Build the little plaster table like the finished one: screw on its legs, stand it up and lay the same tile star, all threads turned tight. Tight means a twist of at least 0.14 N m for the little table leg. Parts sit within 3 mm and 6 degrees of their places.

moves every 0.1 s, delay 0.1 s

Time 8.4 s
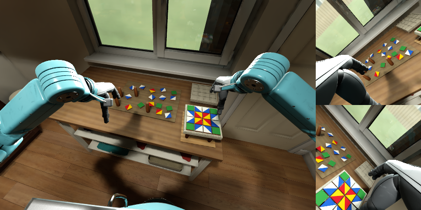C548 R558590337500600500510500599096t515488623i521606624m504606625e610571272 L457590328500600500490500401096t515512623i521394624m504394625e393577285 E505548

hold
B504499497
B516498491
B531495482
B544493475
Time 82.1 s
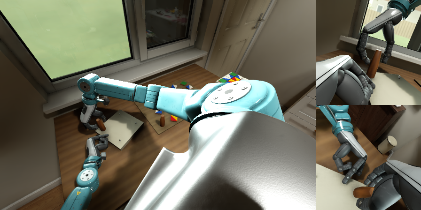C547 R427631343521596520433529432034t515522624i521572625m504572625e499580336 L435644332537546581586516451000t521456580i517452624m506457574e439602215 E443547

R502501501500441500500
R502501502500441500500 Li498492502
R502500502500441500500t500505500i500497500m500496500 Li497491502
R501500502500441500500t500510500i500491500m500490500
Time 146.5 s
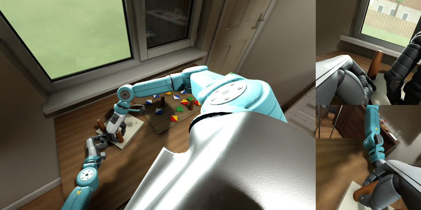C547 R454635327500600500433500426018t515531624i522564625m504565624e537570351 L434644333537546581586516451000t521456580i519459621m506457574e440602215 E443547

R498501501500521500500 Li500503499
R498501502500521500500
R498501502500521501500
R499501502501520501500 Li500503498
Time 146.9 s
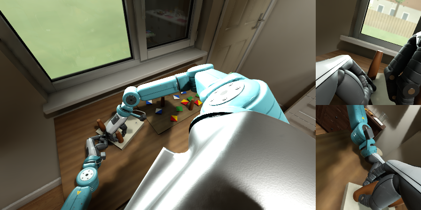C546 R454635326501600499414500449018t515531624i522564625m504565624e542569351 L434644333537546581586516451000t521456580i519459621m506457574e440602215 E443547

R499501502501520500500
R498501502500521500500
R499501502500521500500 Li500503499
R499501502501521500500
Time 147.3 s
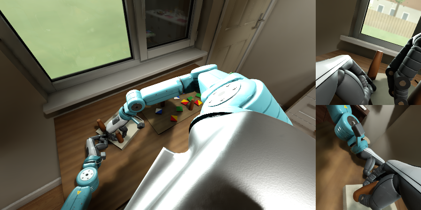C547 R454635326500600499403500476018t515531624i522564625m504565624e545570350 L434644333537546581586516451000t521456580i519459621m506457574e440602215 E443547

R499501502501521500500
R499501502501521500500
R499501503500521500500
R500501502500521500500 Li500502499
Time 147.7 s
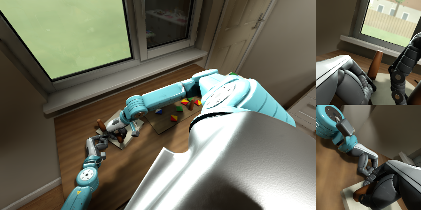C546 R454635326500600500400500506018t515531624i522564625m504565624e547574348 L434644333537546581586516451000t521456580i519460621m506457574e440602215 E443547

R500501502500521500500 Li500501499
R500501502501521500500e494512494
R500501502501521499500t504527489m500492497 Li499500499
R500501503501520499500
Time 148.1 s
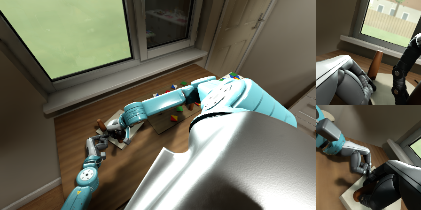C546 R454635326499600499407499536018t514531624i522564625m504565624e546579345 L434644333537546581586516451000t521456580i519459621m506457574e440602215 E443547

R501501503500515500500
R501501503500510500500
R500501501500497500500
hold
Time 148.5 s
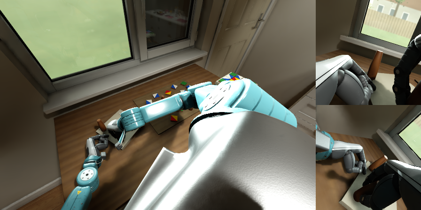C546 R454635326499600499417499555018t513531623i522563625m504565624e543584342 L434644333537546581586516451000t521456580i518459621m506457574e440602215 E443547

Rt507526489 Li500502500
Li500503499
Li501504498
R500501502500503499500 Li501504498
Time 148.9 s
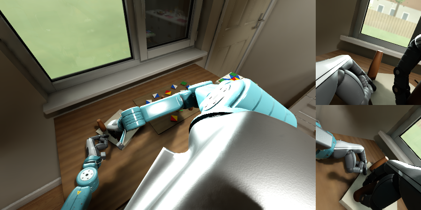C546 R454635326499600499414499551018t514532623i522564625m504565624e544583343 L434644333537546581586516451000t521456580i519459621m506457574e440602215 E443547

R501501504500511498500
R501501505501514498500 Li500504498
R501501505501510499500
Rt508526489i498482493 L501510498
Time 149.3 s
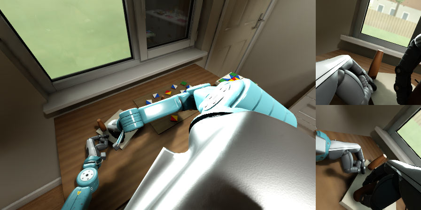C546 R454635326500600499420500560018t513531623i522564625m504565624e542585342 L434644333537546581586516451000t521456580i520459621m506457574e441602215 E443547

hold
hold
R501501504500508499500
R501501504500514499500
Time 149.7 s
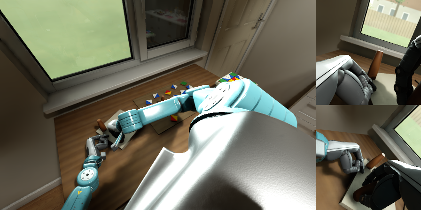C546 R454635326500600500422500562018t514531623i523563625m504565624e541586341 L434644333537546581586516451000t521456580i519460621m506457574e441602216 E443547

R501501504500512499500 Li501504498
Li501504498
Li500504498
Rt510527489 Li500507497
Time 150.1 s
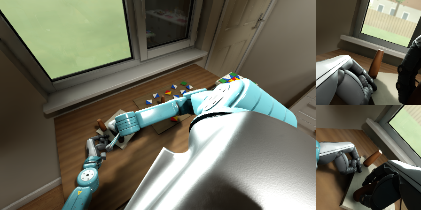C546 R454635326500600499430501572018t513531623i523563625m504565624e539589339 L434645332537546581586515451000t521456580i521460621m506457574e441602215 E443547

L500507499i498505497
hold
L499513496
L500512495i500502499
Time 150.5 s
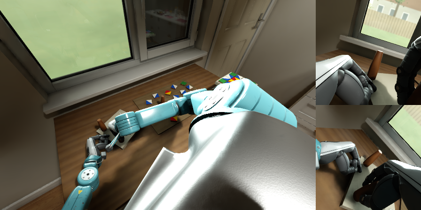C547 R454635326500600499430501572018t513531623i523563625m504565624e539589339 L434644333537545581586516451000t521456580i519461620m506457574e441602216 E443547

hold
L500511494i500501499
hold
Li499501499
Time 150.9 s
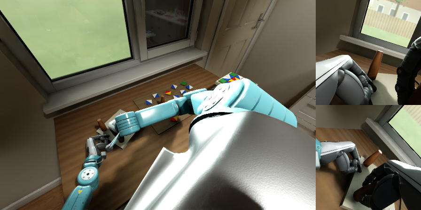C547 R454635327500600499430501572018t513531623i523563625m504565624e539589339 L435644333538545581586516451000t521456580i519461620m506457574e441602216 E443547

Rt511527489
R500501502501504500500 Li500502499
R500501502501509500500
R500501502500510499500
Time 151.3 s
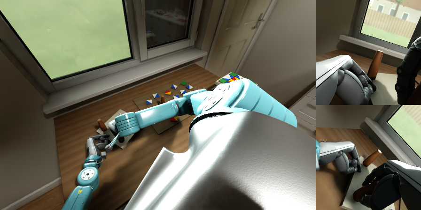C547 R454635327500600500433500574018t514531623i523563625m504565624e539589339 L435644333537545581586516451000t521456580i519460620m506457574e441602216 E443547

Li500503499
hold
hold
R500501501500500500500t512527489
hold
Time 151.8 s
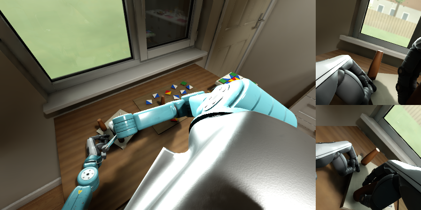C547 R454635327500600500437500578018t514531623i523563625m504565624e537591337 L435644333538545581586516451000t521456580i519461621m506457574e441602216 E443547

Li500502499
Li500501499
Rt500521491i498482493m501491497
Rt491514495i499486495m501491498 Li499499501
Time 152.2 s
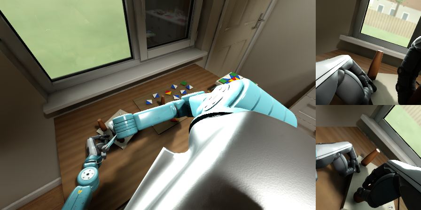C547 R454635327500600500437500578000t528545619i522558623m504563624e537591337 L435644333538545581586515451000t521456580i519463619m506457574e441602216 E443547

R502500500t491509497m501492498 L499510495i498497501
Rt495508497i499489496m500493498
Rt497504498i499495498m500497498
Rt500499499i500501500m500500499 Li498497502
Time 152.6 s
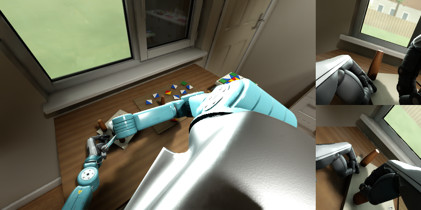C547 R454635327500600500437500578000t528549618i522556623m504561624e537591337 L435644333538546581586515451000t521456580i519463619m506457574e441602216 E443547

Rt500498499i500502500m500501500
Ri500502500m500502500
Rt499497501i500502500m500502500 Li497495503
Rt499496501i500503499m500504499
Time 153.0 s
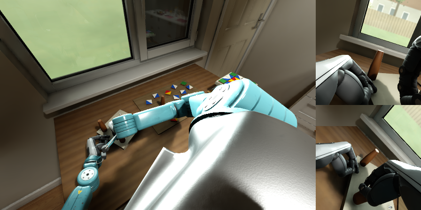C547 R454635327500600500437500578000t529548617i521559624m504563624e537591337 L435644333538546581586515451000t521456580i520465618m506457574e441602216 E443547

Rt493479506i500513501m500510501
Rt489470507i500514502m500510501
Rt486467505 Li497494503
Rt487479502
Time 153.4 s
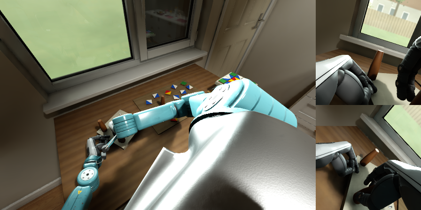C546 R454635327500600500437500578033t521524623i521572625m504573625e537591337 L435644333538546581586515451000t521456580i520465618m506457574e441602216 E443547

Rt495497500i500502500 Li497493503
Rt500506500m500501500 L499509496
Li496491504
Li495490504
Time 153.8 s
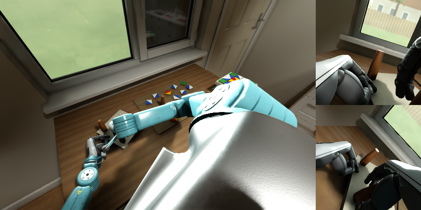C547 R454635327500600500437500578044t514516624i522575625m504575625e537591337 L435644333538546580586515451000t521456580i520464618m506457574e441602215 E443547

hold
hold
R499486501500501500500
R500471502 Li496492504
R502461504500502499500
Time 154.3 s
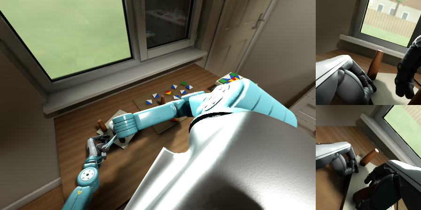C547 R454633327500600500438500578042t515518624i522575625m504575625e537591338 L435644333538546580586515451000t521456580i519463618m506457574e441602215 E443547

R506460509500505499500 Li496493504
R517470523500515500500
R529484538500525500500e518486510
R536494546500530500500e525485509
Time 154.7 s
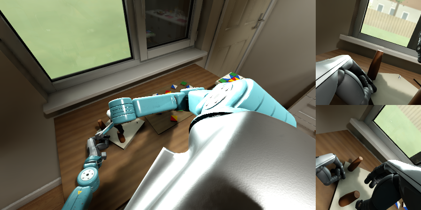C546 R458617331500600500446500584042t515518624i522575625m504575625e536587341 L435644333538546580586515451000t521456580i519463619m506457574e441602215 E443547

R538498547500531499500e526485506
R538501547500531499500e525486504
R537502548500531500500 Li496491504
R537504548500531500500
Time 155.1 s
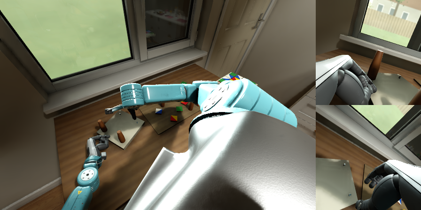C546 R474616350500600499488501599042t515518624i522575625m504575625e547580344 L435644333538546580586515451000t521456580i519464619m506457574e441602215 E443547

R537504547500531499500
R538506547501532499500
R538507547501532499500 Li496491504
R537509546501530499500e507493502
